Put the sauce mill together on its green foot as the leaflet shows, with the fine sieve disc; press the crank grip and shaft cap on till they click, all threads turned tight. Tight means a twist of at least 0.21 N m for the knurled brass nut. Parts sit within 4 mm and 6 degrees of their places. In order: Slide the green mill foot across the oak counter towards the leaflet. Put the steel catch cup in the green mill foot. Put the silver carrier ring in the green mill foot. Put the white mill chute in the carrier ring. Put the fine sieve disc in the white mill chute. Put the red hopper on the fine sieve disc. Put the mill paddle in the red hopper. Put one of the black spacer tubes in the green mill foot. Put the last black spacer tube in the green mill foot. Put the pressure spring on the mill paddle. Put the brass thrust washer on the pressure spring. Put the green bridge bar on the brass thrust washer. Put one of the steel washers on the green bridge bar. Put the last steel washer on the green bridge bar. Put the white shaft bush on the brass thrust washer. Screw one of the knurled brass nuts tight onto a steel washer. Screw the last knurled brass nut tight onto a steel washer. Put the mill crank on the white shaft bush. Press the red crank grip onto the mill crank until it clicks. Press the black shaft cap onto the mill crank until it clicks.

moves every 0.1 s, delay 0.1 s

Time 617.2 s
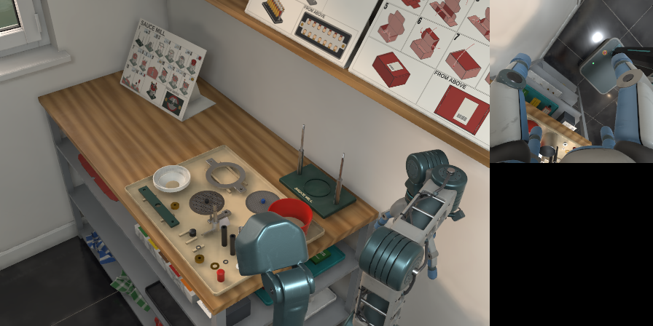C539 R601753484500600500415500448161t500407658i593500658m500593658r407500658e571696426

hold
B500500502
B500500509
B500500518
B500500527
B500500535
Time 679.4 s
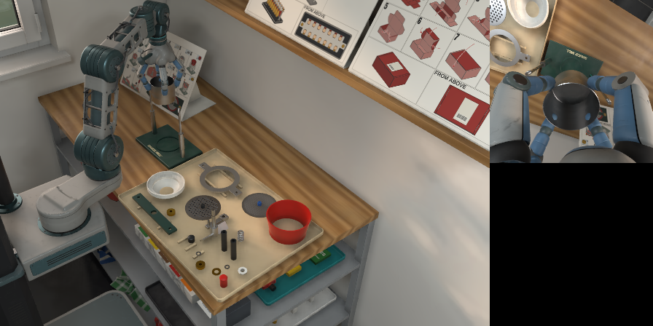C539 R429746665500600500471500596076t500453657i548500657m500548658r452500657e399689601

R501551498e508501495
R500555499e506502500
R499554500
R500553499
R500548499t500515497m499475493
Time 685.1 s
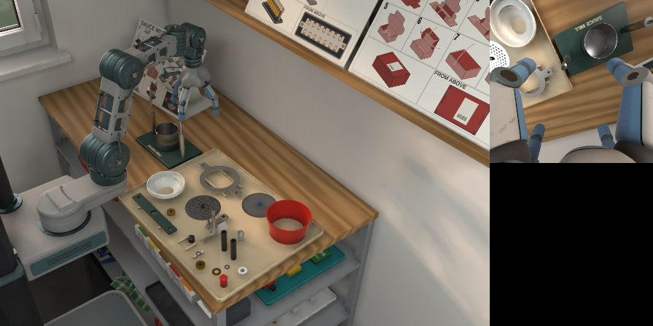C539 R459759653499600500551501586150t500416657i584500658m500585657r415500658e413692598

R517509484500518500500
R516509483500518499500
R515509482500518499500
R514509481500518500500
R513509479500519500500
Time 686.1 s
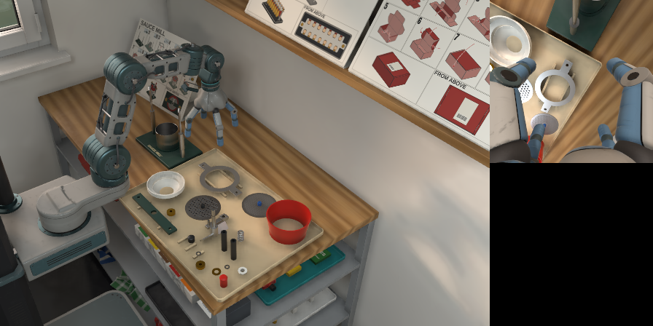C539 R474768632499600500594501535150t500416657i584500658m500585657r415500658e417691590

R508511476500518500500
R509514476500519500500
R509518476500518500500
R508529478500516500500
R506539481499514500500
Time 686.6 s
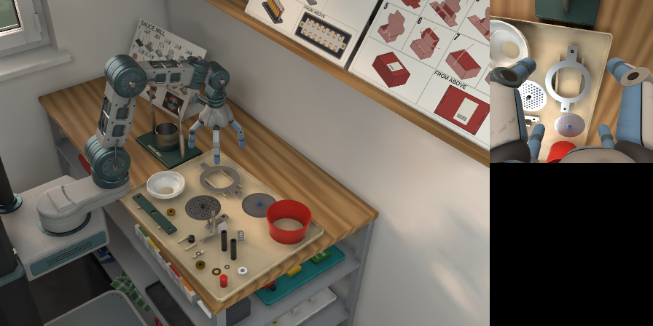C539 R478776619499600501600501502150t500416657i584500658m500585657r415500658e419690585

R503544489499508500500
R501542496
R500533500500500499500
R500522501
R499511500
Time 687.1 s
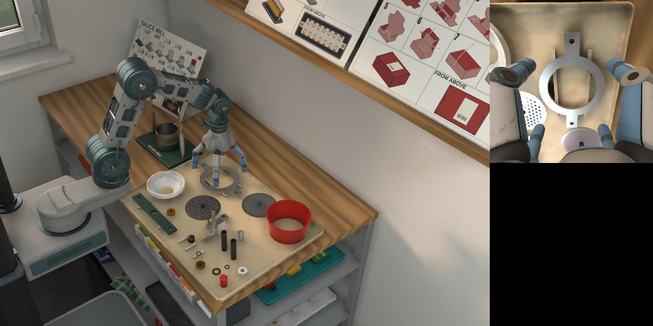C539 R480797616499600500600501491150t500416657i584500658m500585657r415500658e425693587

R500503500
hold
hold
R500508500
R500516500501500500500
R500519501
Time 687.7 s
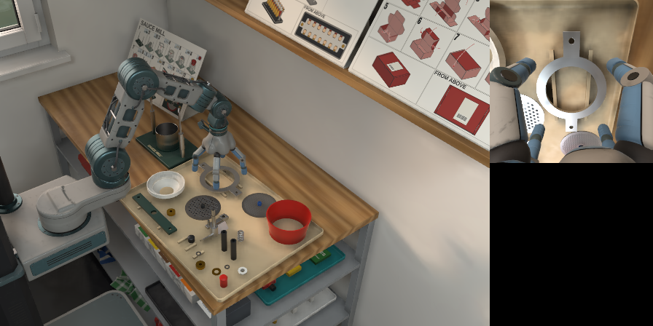C539 R480799616500600500600500492150t500416657i584500658m500585657r415500658e427694588

R500517500
R499513500
R500509500
hold
hold
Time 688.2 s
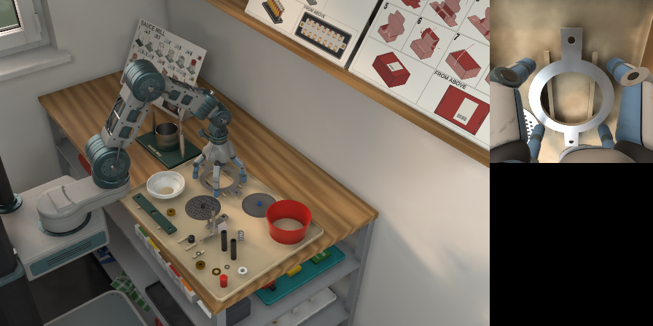C539 R480807616499600501600501492150t500416657i584500658m500585657r415500658e430697590

hold
R500500500t500505500i495500500m500495500r504500500
hold
Rt500505500m500495500r504500500
Rt500505500i496500500m500495500r504500500
Rt500505500i496500500m500495500r504500500
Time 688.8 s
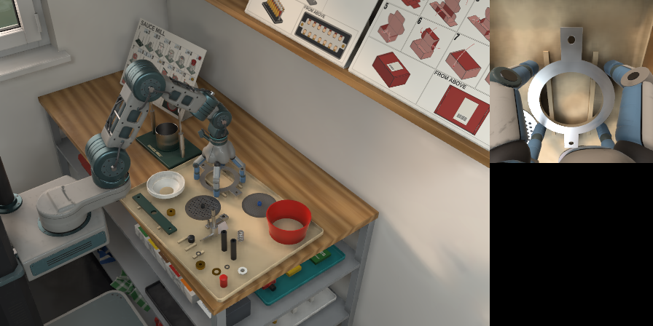C539 R480808616500600501600500492137t500423657i579500658m500578657r421500658e431697590

Rt500505500i496500500m500495500r504500500
Rt500500501i495500500m500501500r504500500
Rt500505501i494500501m500492501r506500501
Rt500514501i480500502m500478502r519500502
Rt500523500i467500500m500465500r532500501
Rt500525500i464500499m500462499r535500500
Rt500524500r535500500
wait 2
R500495500
R500489500
R500479500
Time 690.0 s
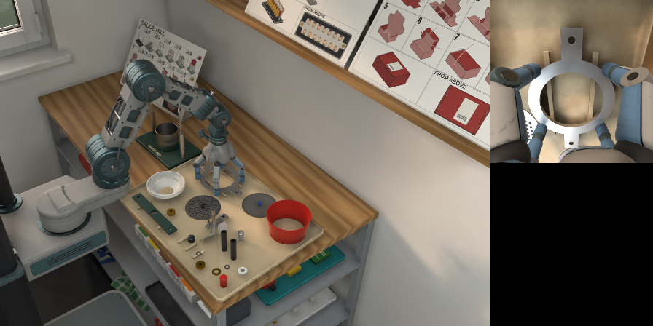C539 R480807616500600500600500492132t500426657i575500658m500576658r424500658e430696589

R500469500
R500457500
R500449500
R500446500
R500446500
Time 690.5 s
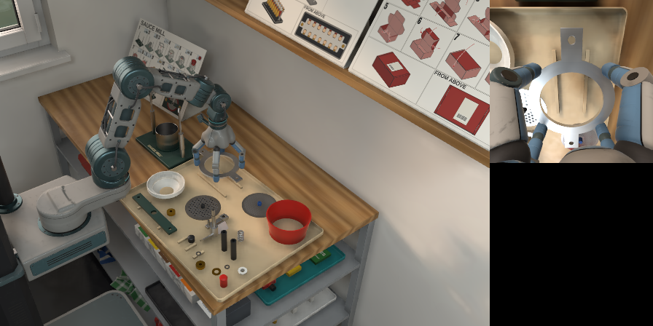C539 R480789616500600501600500492132t500426657i575500658m500576658r424500658e422692585

R500445500
R500445501
R498446503
R493449506
R481458515
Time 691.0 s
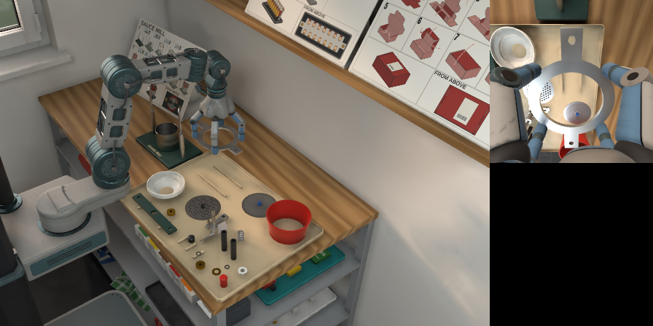C539 R479760616500600501600500492132t500426657i575500658m500576658r424500658e416689582

R470469524
R462483531
R459494534
R458501534
R457502534
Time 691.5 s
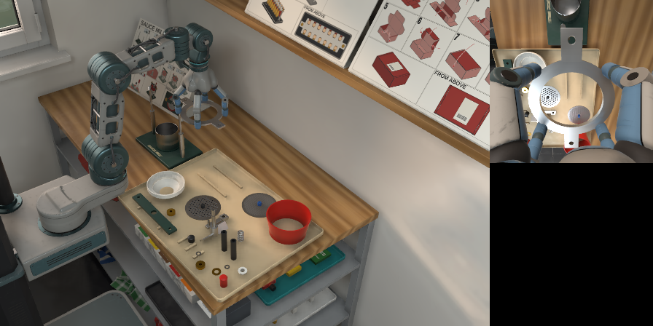C539 R464746629500600501600500492132t500426657i575500658m500576658r424500658e406688585

R457502534
R457502534
R458501534
R458501534
R460502533i465501499r535501499
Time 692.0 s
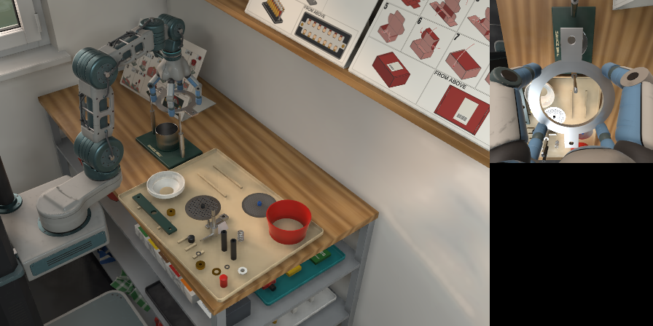C539 R441747647500600500600500491132t500426657i575500658m500576658r424500658e396687590

R463504530i465501499r535501499
R473507521i465501499r535501499
R485510512i465501499r534501499
R494512504i465501499r534501499
R499511501i465501499r534501499
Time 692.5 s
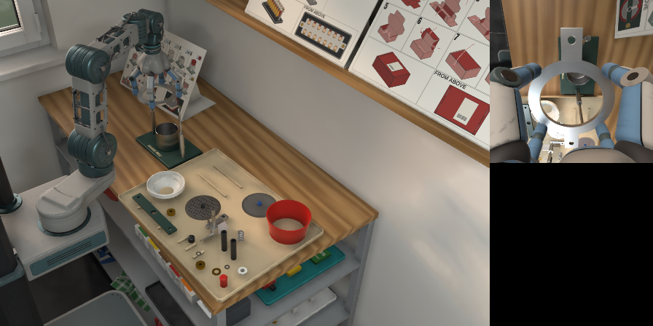C539 R425750660500600500600500491132t500426657i575500658m500576658r424500658e391687596

R500506500i465502499r534502500
Ri465502499r534502500
Ri465502499r534502499
Ri465502499r534502499
R501500500i465502499r534502499
R504500503i465502499r534502500
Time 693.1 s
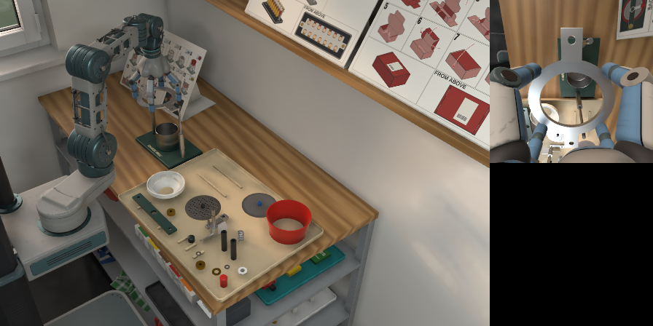C539 R424753661500600501600500492132t500426657i575500658m500576658r424500658e390687597

R508500507i465502499r534502500
R511501509i465502499r534502499
R511501508i465502499r534502499
R507502505i465502499r534502499
R504503503i465502499r534502500
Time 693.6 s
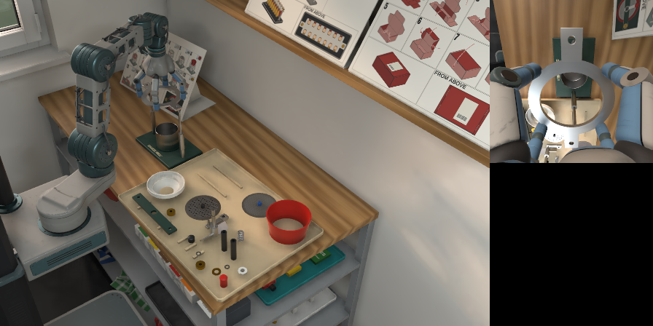C539 R428754664499600500600501492132t500426657i575500658m500576658r424500658e394688601

R501504501i465502499r534502500
R500505500i465502499r534502499
R500507500i465502499r534502499
R500509500i465502499r534502499
R500509500i465502499r534502499
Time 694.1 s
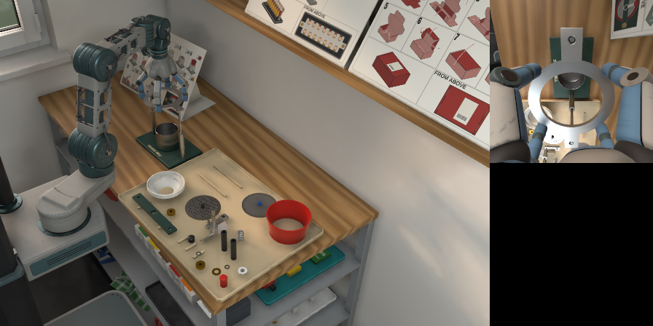C539 R429756665500600501600500492132t500426657i575500658m500576658r424500658e394689601

R500507500i465502499r534502500
R500504500i465502499r534502500
Ri465502499r534502499
Ri465502499r534502499
Ri465502499r534502499
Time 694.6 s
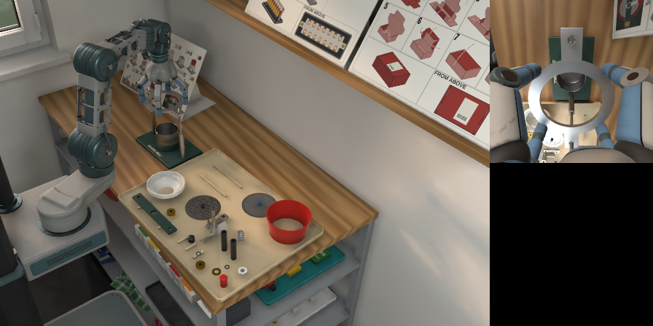C539 R429760665500600501600500492132t500426657i575500658m500576658r424500658e394689602

R500500500i465503499r534503499
R500504500i465503499r534503499
R500508499i465503499r534503499
R500510499i465503499r534503499
R500511500i465503499r534503499
R500511500i465503499r534503499
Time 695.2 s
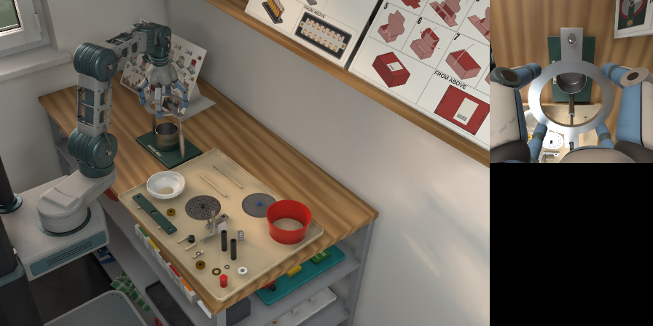C539 R429763665500600501600500492132t500426657i575500658m500576658r424500658e394689602

R499511500i465503499r534503499
R499511500i465503499r534503499
R500511500i465503499r534503499
R500511500i465503499r534503499
R500511499i465503499r534503499
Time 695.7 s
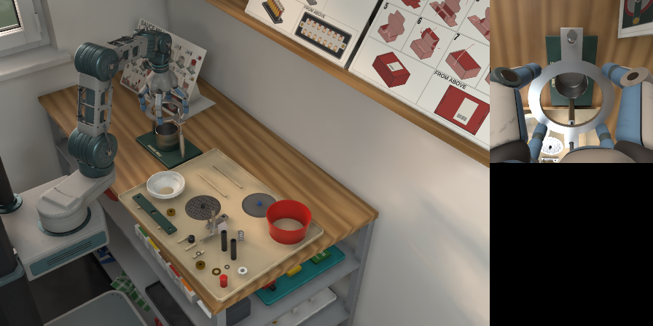C539 R429770665500600500600500492132t500426657i575500658m500576658r424500658e395689603

R500510499i465503499r534503499
R500511500i465503499r534503499
R500511500i465503499r534503499
R500511500i465503499r534503499
R500510499i465503499r534503499
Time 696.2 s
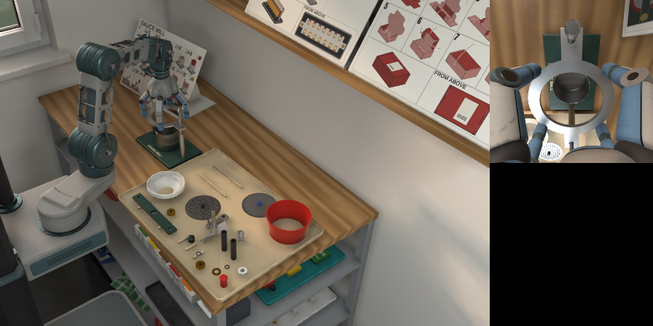C539 R429776665500600501600500492132t500426657i575500658m500576658r424500658e396690604

R500510500i465503499r534503499
R500509500i465503499r534503499
R500507500i465503499r534503499
R500504500i465503499r534503499
Ri465503499r534503499
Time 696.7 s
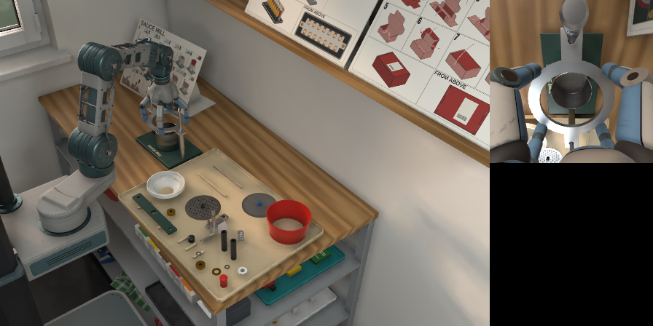C539 R429781665500600500600500492132t500426657i575500658m500576658r424500658e396690605

Ri465504499r534504499
Ri465504499r534504499
Rt500518501i474503501m500472501r526503501
Rt500506501i491501501m500491501r509501501
Rt500499500i501500500m500501500r499500500
Rt500497500i503500500m500503500r497500500
Rt500495500i505500500m500505500r495500500
Rt500492500i508500500m500507500r492500500
Ri506500500m500505500r494500500
Rt500497500i503500500m500502500r498500500
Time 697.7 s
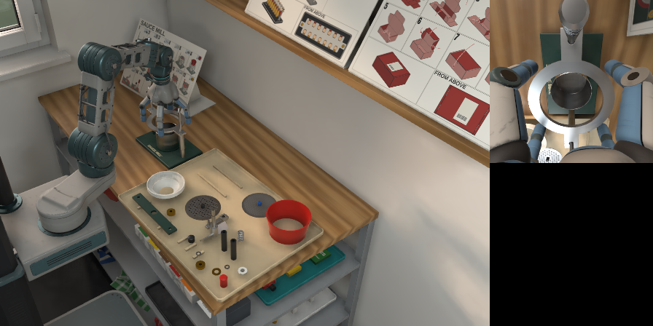C539 R429781665500600501600500492147t500418657i582500658m500583657r417500658e396690606

hold
Rm500499500
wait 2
R500493500
R500484500
R500471499
R500460499
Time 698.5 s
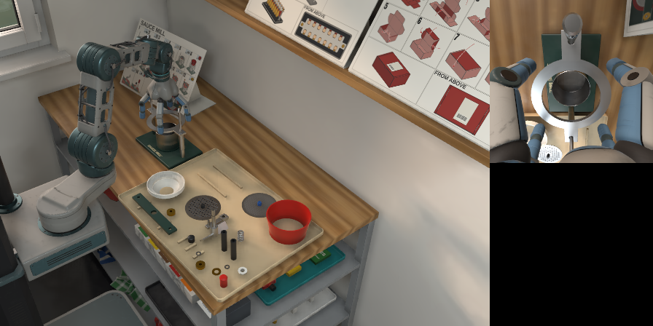C539 R429776665500600501600500492148t500416657i584500658m500584657r416500658e396690605

R500451500
R500447499499500500500
R500446497
R501450491
R503471475e492495484
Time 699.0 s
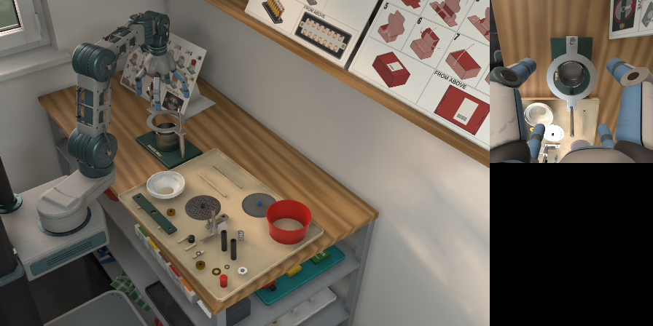C539 R429750664500600501600500492148t500416657i584500658m500584657r416500658e394689601

R504495459500499500500e486493471
R504516452e485495464
R505526453
R505531455
R503531455
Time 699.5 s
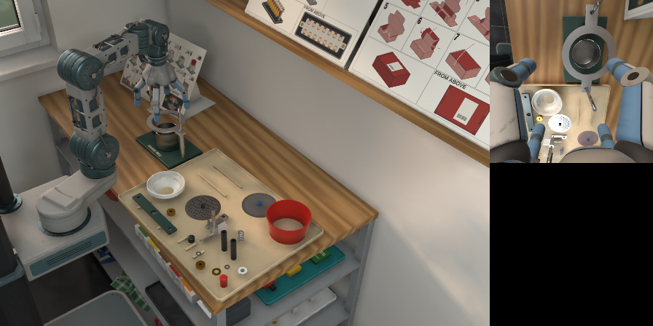C539 R431753643500600501600500493148t500416657i584500658m500584657r416500658e388686586

R503531454499499500500
R504531454
R505531455
R504531455
R504532456
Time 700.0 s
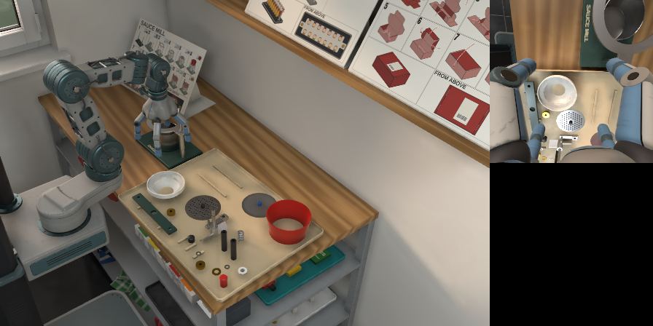C539 R433770619500600501600500494148t500416657i584500658m500583657r416500658e381688572

R503532459
R502528472
R502523486499499500500e498498512
R501520493e493495532
R500520495e492494538
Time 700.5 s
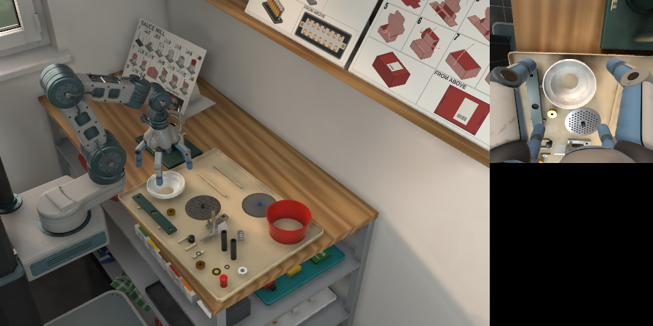C539 R435785603500600500600500495148t500416657i584500658m500583657r416500658e379689569

R499519496e498495531
R500516498e502496521
R500509500e502498510
Re500499503
hold
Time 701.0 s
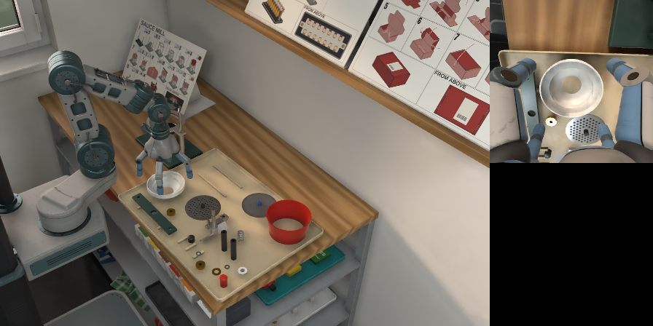C539 R435793602500600500600500495148t500416657i584500658m500583657r416500658e378687583

hold
R500508500500501500500t500505500i495500500m500495500r504500500e505499506
R500517500e511498512
R500520500t500505500m500495500e513499513
R500518500t500501500i501500500m500499500r500500499e512500510
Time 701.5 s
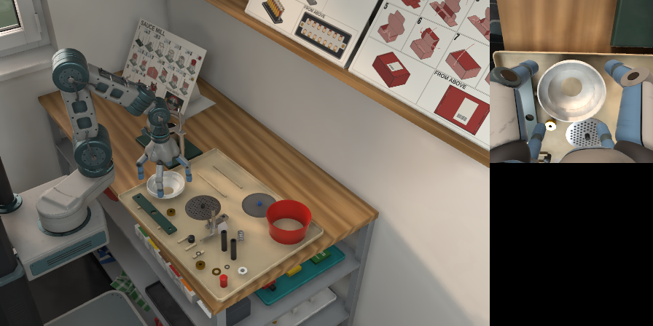C539 R435797602500600500600500494140t500421657i580500658m500579657r420500658e381686585

R500513500t500505501i494500501m500493501r506500501e510500507
R500509500t500501500i498500500m500499500r502500500e507500505
R500505500t500504501i494500501m500494501r505500501
Rt500498499i501500499m500502499r500500499
hold
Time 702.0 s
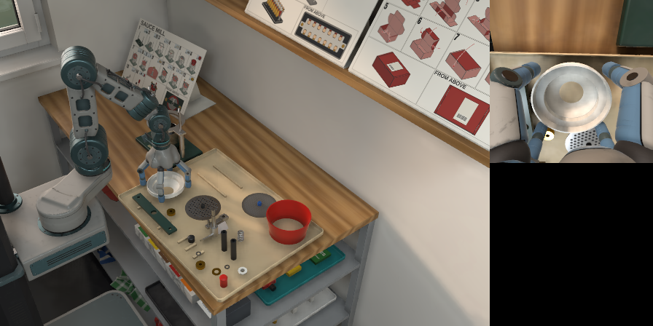C539 R435803602500600500600500494131t500424658i576500658m500575658r424500658e386686589

Ri502500499
Rt500505500i496500500m500495500r504500500
Ri495500500r505500500
Rt500506500i495500500m500494500r505500500
Rt500506500i495500500m500495500r505500500
Rt500506500i495500500m500495500r505500500
Rt500500501i495500500m500499500r501500500
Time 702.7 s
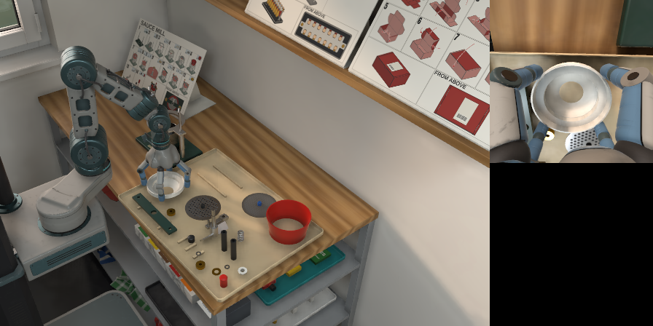C539 R435803602500600500600500494124t500429657i571500657m500572657r428500657e386686589

Rt500504501i495500501m500494501r505500501
Rt500511501i486500501m500483501r515500501
Rt500518500i476500500m500474500r526500500
Rt500519499i473500499m500472499r528500499
hold
Rm500472499
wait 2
R501495500
R500490500
R497486502e483500502
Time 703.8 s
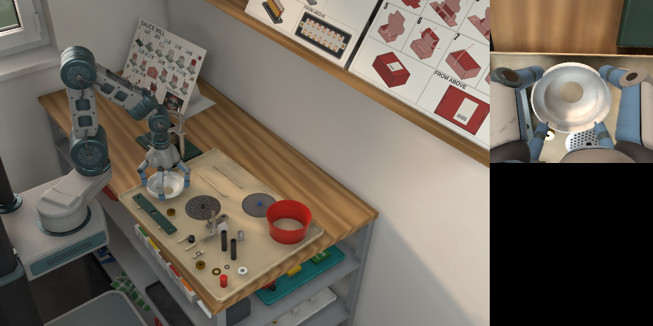C539 R435802602500600500600500494121t500431657i570500658m500570658r430500658e385686589

R491482507500499500500e477500505
R480478517500497500500e466500505
R470475525500496500500e458500505
R464474529500495500500e457500501
R463474531500494500500e462501496
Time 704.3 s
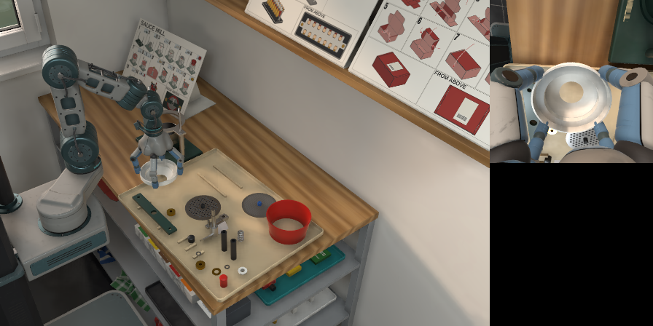C539 R427792609500600501600500498121t500431657i570500658m500570658r430500658e370686590

R467475532500494501500
R470473533500494501500
R476471537500494500500
R485470539500494500500
R497470541500493501500
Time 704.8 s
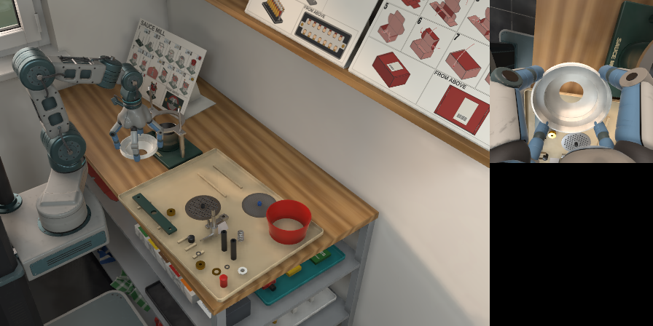C539 R410777626501600500600499508121t500431657i570500658m500570658r430500658e355686587

R508470542500493501500
R518471541500494501500
R525473539501494501500
R530475538501494500500
R532478536501495500500
